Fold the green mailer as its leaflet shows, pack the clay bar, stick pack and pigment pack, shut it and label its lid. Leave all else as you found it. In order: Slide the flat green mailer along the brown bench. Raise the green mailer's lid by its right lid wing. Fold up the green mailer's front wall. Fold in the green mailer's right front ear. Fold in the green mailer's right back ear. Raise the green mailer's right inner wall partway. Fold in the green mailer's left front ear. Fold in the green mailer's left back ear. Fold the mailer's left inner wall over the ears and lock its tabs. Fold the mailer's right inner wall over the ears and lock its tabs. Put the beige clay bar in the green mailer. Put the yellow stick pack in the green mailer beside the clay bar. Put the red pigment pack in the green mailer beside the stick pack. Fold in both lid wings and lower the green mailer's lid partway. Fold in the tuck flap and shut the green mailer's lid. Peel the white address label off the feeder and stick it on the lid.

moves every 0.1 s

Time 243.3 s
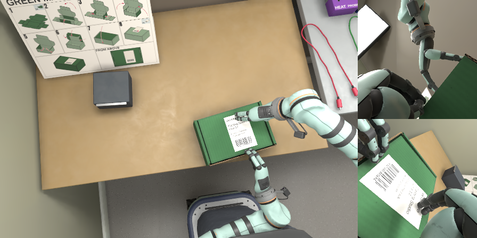C579 R559725297504598519400505492081t513489603i518589604m504586605e637692250 L556728266461546580514589456000t515452597i518445606m503445605e508723190

Rm501502500 Lt511561504
hold
Rm501504500 Lt511561504
Rm500504500 Lt510561504
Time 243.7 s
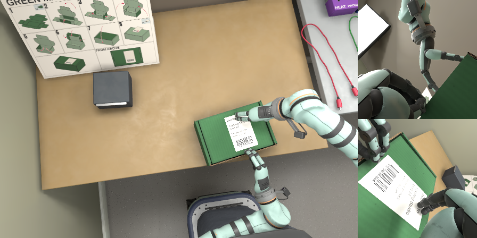C579 R559725297504598519400505492081t513489603i518589604m505587605e637692250 L556728266461546580514589456000t518453597i518444606m503445605e508723190

Rm500504500
Rm500505500 Lt509561504
Lt507561504
Rm500504500 L500511504t506562504m500499500
Rm499504500 L500505504
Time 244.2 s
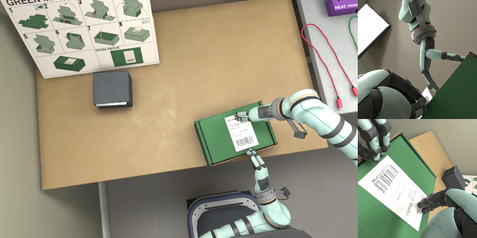C579 R559725297504598519400505492081t513489603i518589604m504589605e637692250 L556728266461546580515589456000t520454598i518444606m503445605e508723190

L501500504t505561504
L501497503t504558502
L502496497t503554501
Rm499501500 L503495486t502549499
